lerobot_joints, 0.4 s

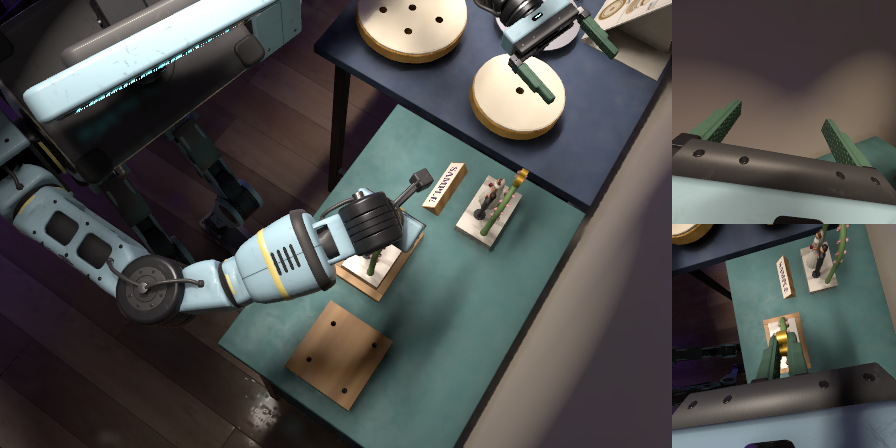R joints 126 -4 -74 62 -77 80 -34, 533 166 215, -9 50 -86, 98 19 1, 11. L joints 33 86 19 109 -109 24 6, 593 488 370, 98 -17 -4, -17 -95 -25, 110. Torso joints 333. Base. Camera 726 -213 1181, -24 28 -93, 70 71 4
{"right_j1.pos": 125.8, "right_j2.pos": -4.5, "right_j3.pos": -74.2, "right_j4.pos": 61.7, "right_j5.pos": -77.2, "right_j6.pos": 80.0, "right_j7.pos": -34.3, "right_grip.pos": 10, "left_j1.pos": 32.9, "left_j2.pos": 85.8, "left_j3.pos": 19.2, "left_j4.pos": 108.5, "left_j5.pos": -109.0, "left_j6.pos": 24.3, "left_j7.pos": 5.8, "left_grip.pos": 100, "t1.pos": 333.2, "forward.pos": 0.0, "left.pos": 0.0, "turn_left.pos": 0.0}

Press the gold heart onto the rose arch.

{"right_j1.pos": 125.2, "right_j2.pos": -4.8, "right_j3.pos": -74.7, "right_j4.pos": 61.4, "right_j5.pos": -77.3, "right_j6.pos": 80.2, "right_j7.pos": -34.8, "right_grip.pos": 0, "left_j1.pos": 32.9, "left_j2.pos": 85.8, "left_j3.pos": 19.2, "left_j4.pos": 108.5, "left_j5.pos": -108.9, "left_j6.pos": 24.3, "left_j7.pos": 5.7, "left_grip.pos": 100, "t1.pos": 333.2, "forward.pos": -0.1, "left.pos": 0.1, "turn_left.pos": 0.0}
